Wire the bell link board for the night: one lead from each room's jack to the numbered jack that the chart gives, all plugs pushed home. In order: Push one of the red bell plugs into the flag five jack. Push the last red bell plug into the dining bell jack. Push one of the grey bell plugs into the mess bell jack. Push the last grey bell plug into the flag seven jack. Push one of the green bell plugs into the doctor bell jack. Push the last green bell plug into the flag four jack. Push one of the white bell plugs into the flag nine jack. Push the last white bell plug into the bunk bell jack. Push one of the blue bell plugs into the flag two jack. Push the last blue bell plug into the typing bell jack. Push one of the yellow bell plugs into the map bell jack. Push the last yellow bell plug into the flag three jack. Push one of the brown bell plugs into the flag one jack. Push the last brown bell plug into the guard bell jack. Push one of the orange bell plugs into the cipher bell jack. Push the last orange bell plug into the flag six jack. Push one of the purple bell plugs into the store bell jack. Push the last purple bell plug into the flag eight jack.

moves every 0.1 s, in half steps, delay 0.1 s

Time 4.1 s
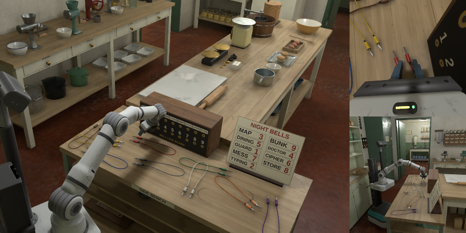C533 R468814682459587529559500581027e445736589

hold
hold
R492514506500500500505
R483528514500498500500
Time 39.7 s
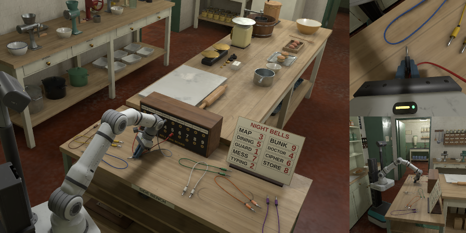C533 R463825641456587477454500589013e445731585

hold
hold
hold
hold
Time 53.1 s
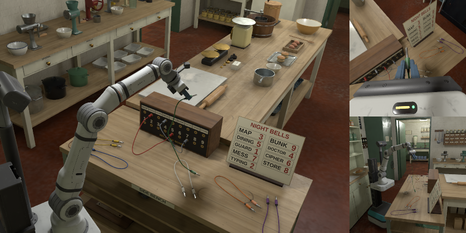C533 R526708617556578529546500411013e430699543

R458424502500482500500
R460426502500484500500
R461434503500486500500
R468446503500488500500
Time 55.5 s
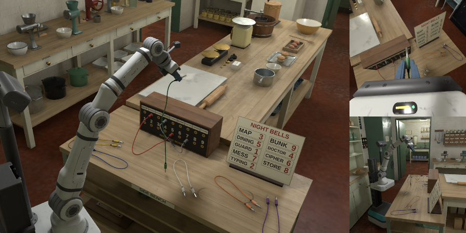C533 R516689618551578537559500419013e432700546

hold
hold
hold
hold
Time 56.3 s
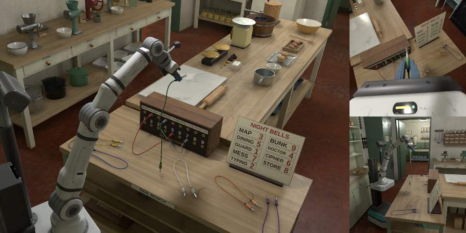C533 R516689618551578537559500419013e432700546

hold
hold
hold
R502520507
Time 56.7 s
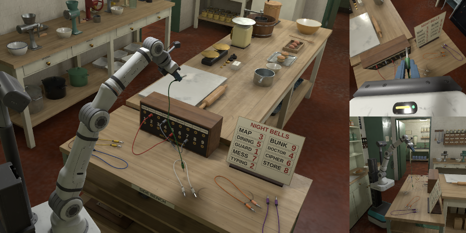C533 R516689618551578537559500419013e432700546

R504546516
R507578525
R508598530499498502500
R510614536499496504500
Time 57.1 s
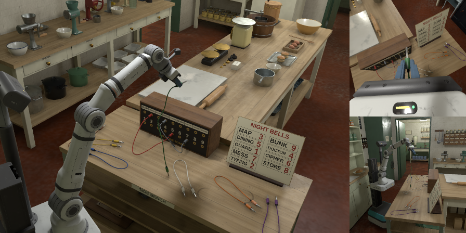C533 R517704623551578537559500419013e427698542

R509618538499494504500
R509622538496488507500
R509622538491484510500
R513622539490480512500
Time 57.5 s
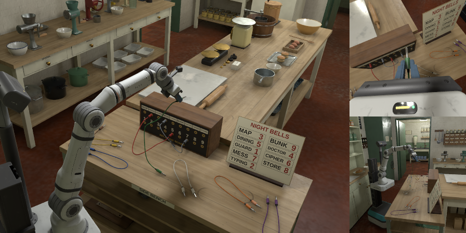C533 R519729631544582538565500424013e429699544

R511622541490478512500
R509622538493478508500
R511620539494476505500
R511618539497476503500
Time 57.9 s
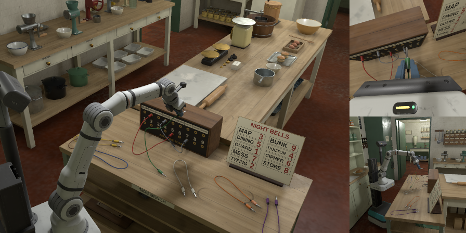C533 R522755640532586539577500436013e436704552

R511612534499480502500
R508594530500484500500
R508572523501488498500
R509556519
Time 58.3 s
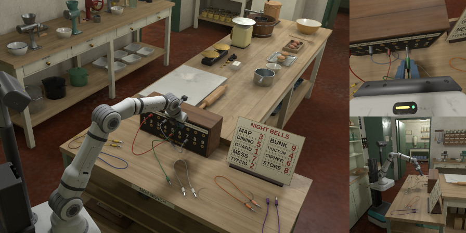C533 R524776646527587542584500446013e442709557

R507546517500498500500
R508540515500498500500
R510538516
R510540516
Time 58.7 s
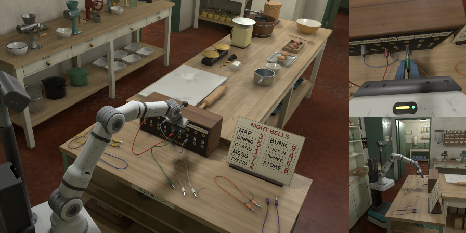C533 R526784649526587542585500447013e445712560

R508536515
R504522507
hold
hold
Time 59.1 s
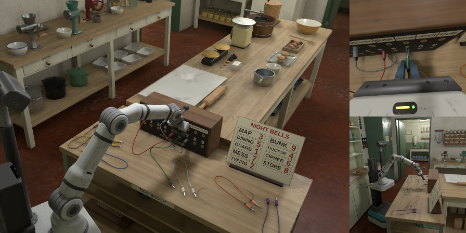C533 R527790652526587542585500447013e448715563

hold
R504500507
R509500513499500502500
R510502516
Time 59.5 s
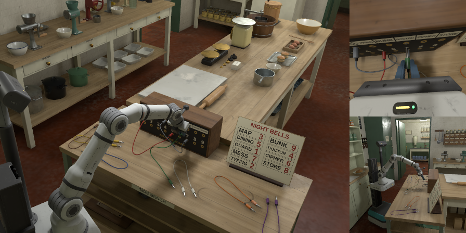C533 R528790653526587542585500447013e449716564

R510500516
R511498518
R512498522
R517500528
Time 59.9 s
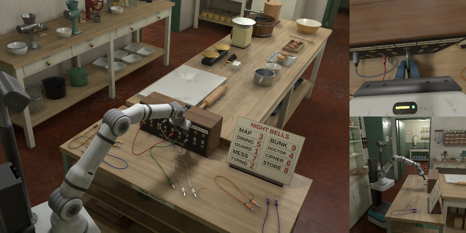C533 R530790657526587542585500447013e451720567

R517500528
R519502529
R518502530
R517502528
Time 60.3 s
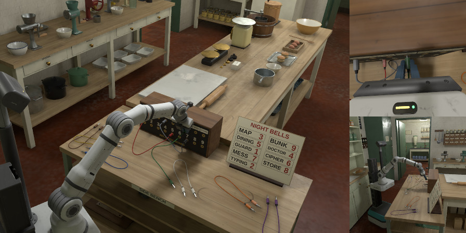C533 R533790660525588541585500447013e453724570

hold
hold
hold
R504500507503500497514
R501500502
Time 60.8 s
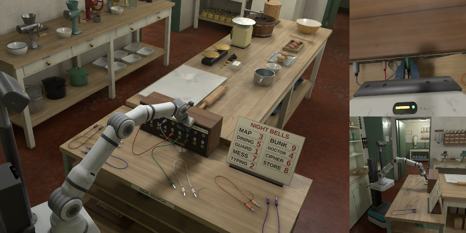C533 R533790661525588541585500447013e454725571

R498502499
R497494495
R494476492
R489460482
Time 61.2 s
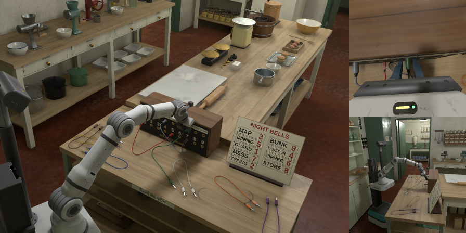C533 R533790661526587542585500447027e453724570

R473452457
R462458432500506500500
R461466421502526499500
R469474422502546499500
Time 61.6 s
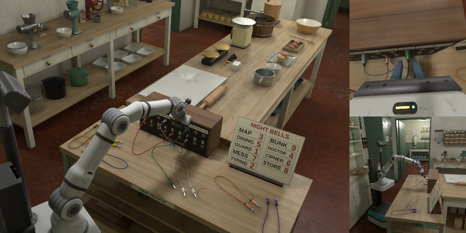C533 R527781651528587541583500444027e444711560

R478492433503556497500
R488508442501558496500
R490520449501558496500
R490524449501560496500
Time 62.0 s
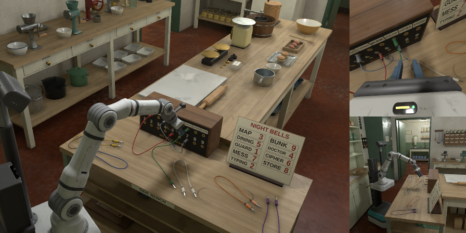C533 R523780637544585529555500416027e436705554

R489526447501560496500
R488528448499560496500
R490530449499560496500
R488532448499560496500
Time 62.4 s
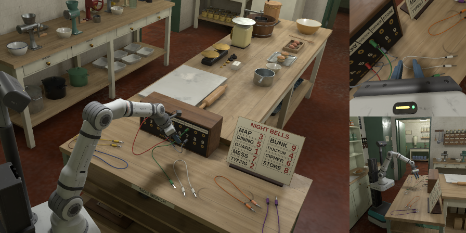C533 R521786626555583508515500401027e433704555

R489532447499560496500
R488532448499560496500
R488532448497560495500
R486532448497558495500
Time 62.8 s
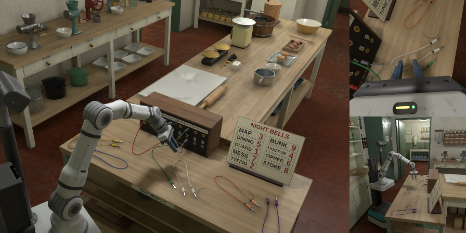C533 R519792616556581484472500404027e434706559

R486532448497558495500
R486530450497560495500
R486532450495560496500
R486532450495558496500
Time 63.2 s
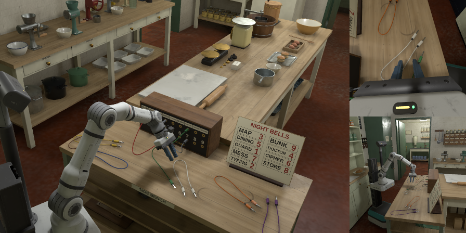C533 R516799605547579460434501425027e438710564

R488538450496556499500
R488542457496552499500
R492550470496536499500
R494550486498516499500
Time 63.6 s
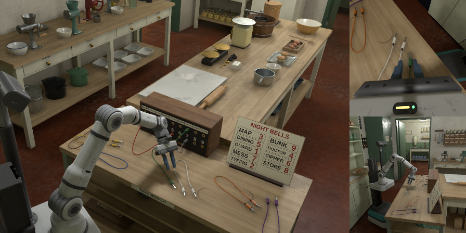C533 R513808595529577443411500455027e445716568

R497534495
hold
R500500500500500500500
hold
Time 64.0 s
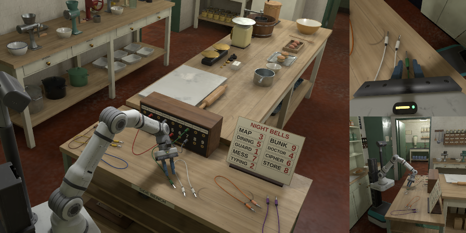C533 R513814594526577441409500459027e446718569

R500502500
R502514499
R504528495
R504534493500498500500
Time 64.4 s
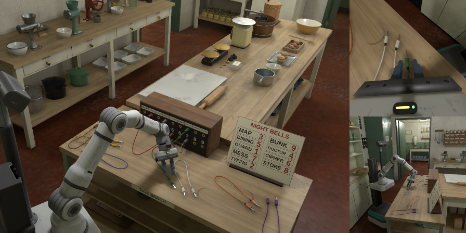C533 R513816594526577442409500459027e447719570

R504536493
R502534494
R501528496
R501520498
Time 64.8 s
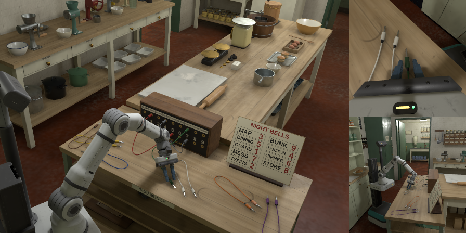C533 R514824593527577442409500458027e449722571

R500512500
R500506500
hold
hold
R500504500
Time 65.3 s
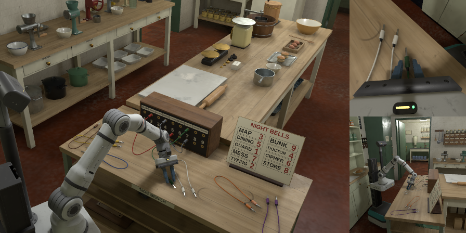C533 R514824592527576442409500458027e450722572

R500502500500500500474
hold
hold
hold
hold
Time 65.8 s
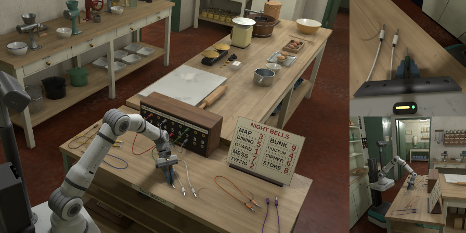C533 R514824593528576442409500458013e449722572

hold
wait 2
R499480502501498502500
R496458505501494502500
R489446522500480500500
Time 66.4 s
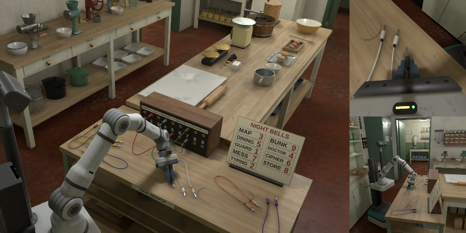C533 R514820593528577442410500456013e448720570

R484450541501464498500
R479454556500450500500
R475454561500444500500
R472454565500442500500
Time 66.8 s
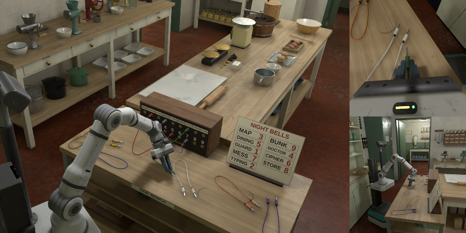C533 R510810604545577454429500430013e438713568

R472454567500442500500
R474454565502440501500
R474454565502440501500
R472452567502442501500
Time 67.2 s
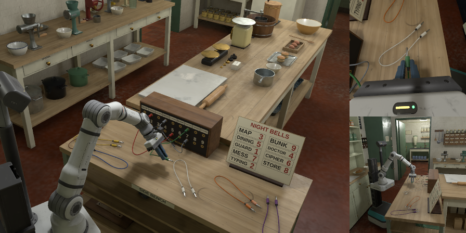C533 R504801618560577478465500406013e428706563

R471454569500442500500
R472454567500440500500
R472454567502440501500
R472454567502440501500
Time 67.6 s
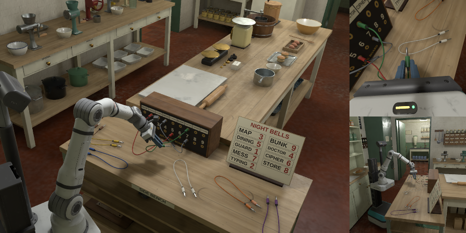C533 R498791632564577505508500400013e422701557

R471456569502442501500
R471458569502442501500
R469460568500440500500
R469464568500440500500
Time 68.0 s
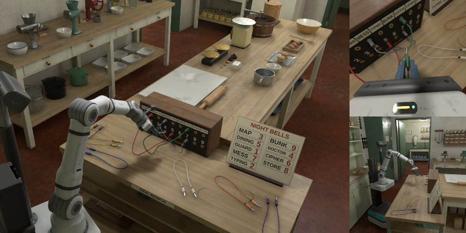C533 R491782646556577531549500413013e419699552

R469470570502440501500
R469490568501442502500
R470514564499448502500
R481546549500464500500
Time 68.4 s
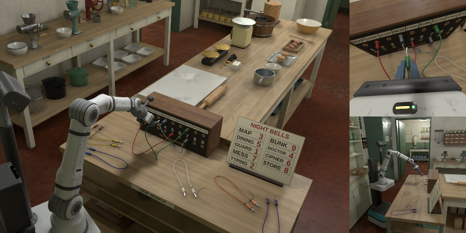C533 R485779660539577551580500439013e421700554

R491570531502480501500
R500584515502492501500
R506584508
R517574507
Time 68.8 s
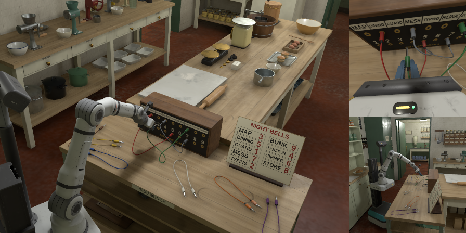C533 R484795665534576555585500447013e425705562

R528560511
R538548513
R543536517
R539526522
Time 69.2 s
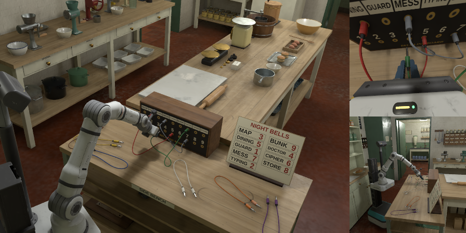C533 R490805668534577555585500447013e430709567

R530516526
R514508517
R505502506
hold
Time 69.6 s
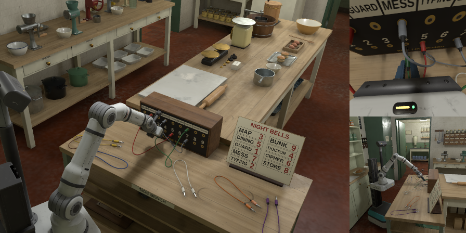C533 R496809672534577555585500447013e435714572

hold
R502500507
R504500514
R507502517
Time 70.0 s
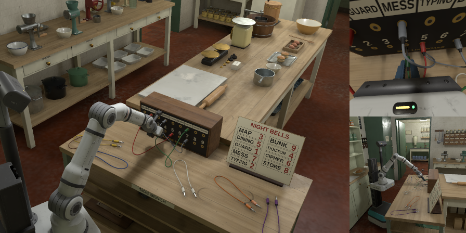C533 R496809673534577555585500447013e435715573

R510500516
R511498518
R515500525
R515502525
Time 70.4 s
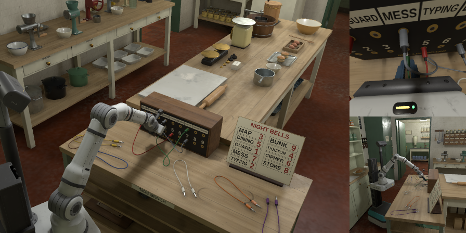C533 R498809677534577554585500447013e437718576

R517500528
R518500530
R523500536
R518502530
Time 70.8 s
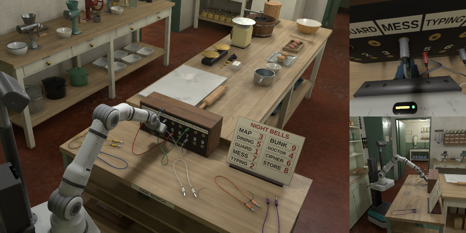C533 R500809680533578554585500447013e438720578

hold
hold
R505500510502500499514
R501500502
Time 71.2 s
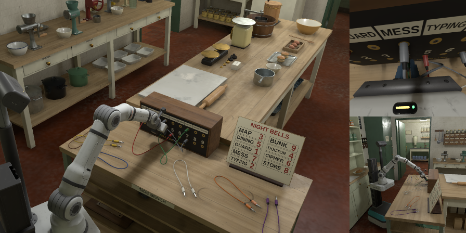C533 R501809681533578554585501447013e439721579

hold
R498500499501500498500
R494480492
R487458479
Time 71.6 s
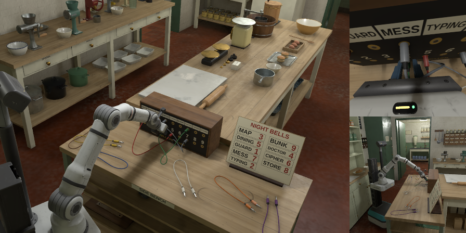C533 R500808681534577555585500447027e438720577

R475442457
R468438438498506499500
R477428430498524501500
R494420429497542503500
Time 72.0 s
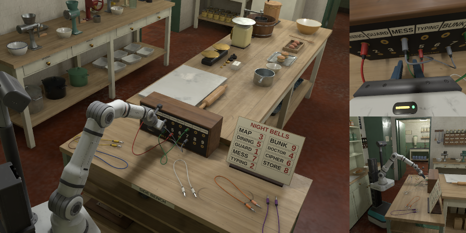C533 R495794669537577552581500441027e431709567

R512428433497552503500
R523442436495558503500
R530466436495560503500
R531482432497560503500
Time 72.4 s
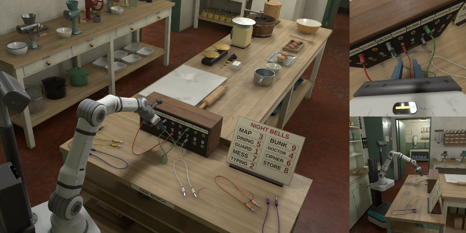C533 R499782656552579532552500415027e426704560

R533498426497560503500
R533508424497562503500
R534518422497562503500
R533524418499560504500
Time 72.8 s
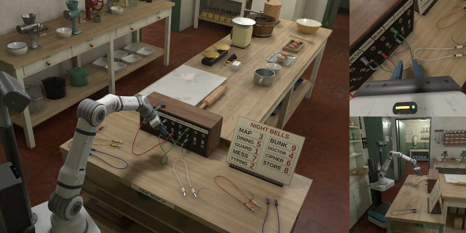C533 R506783640559581507511500401027e427704560

R533528418499560504500
R533530418499560504500
R534532421501558504500
R533532418501558504500
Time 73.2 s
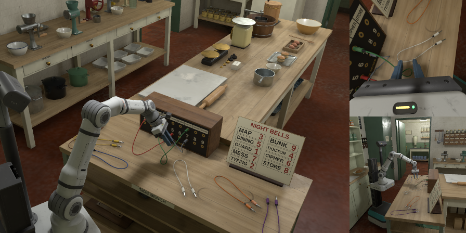C533 R513790623554583483469500405027e432707562

R531532417501560504500
R530532419501560504500
R532532420501558502500
R533532418501558502500
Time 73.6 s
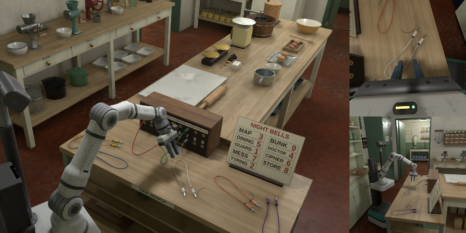C533 R520796605539584464432500427027e440710562

R531532417503558503500
R530532419503558503500
R529536423503556503500
R528544429502552501500
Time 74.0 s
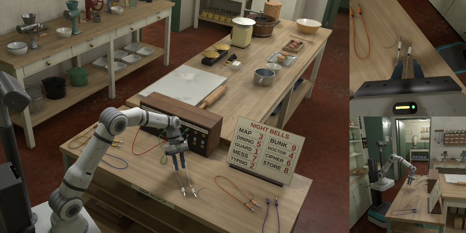C533 R526804588519586453408500461027e451715560

R519550451502536501500
R507550477500518500500
R502534494
hold
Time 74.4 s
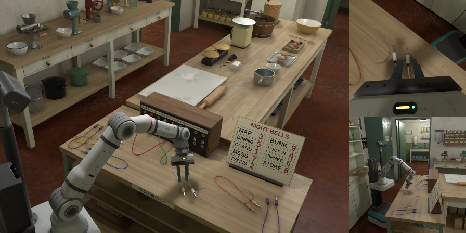C533 R529813582511587451402500478027e457720560

hold
R500500500
R500502500
R499514496500502500500
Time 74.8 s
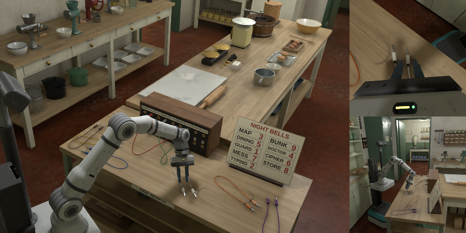C533 R529814582511587451402500478027e457720560

R500526492500504500500
R502536488500504500500
R502536488500504500500
R500532492
